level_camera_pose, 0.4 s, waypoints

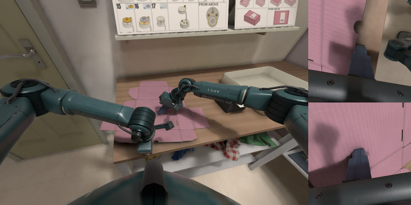R 30 456 411, -55 83 -1, -83 -55 -3, 0. L -31 446 229, 0 98 19, 3 19 -98, 0. Base. Head 0 43. Camera 472, 0 68 73, 100 0 0
R507614353445583499417445497000 L492612307500598519503519402000 B500500500 E500500

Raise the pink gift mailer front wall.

R507617352446584498416446497001 L492601318500599517503517402000
